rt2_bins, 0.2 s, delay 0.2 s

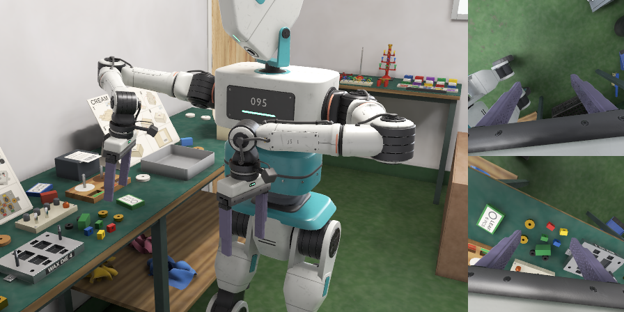R 346 -350 132, 6 -16 -99, 93 36 0, 100. L 408 101 126, -1 1 -100, 96 -27 -1, 100. Base. Camera 1272 558 696, -82 -46 -34, -49 87 1

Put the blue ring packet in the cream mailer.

0 120 84 126 128 128 128 56 139 100 124 128 128 108 56 128 128 128
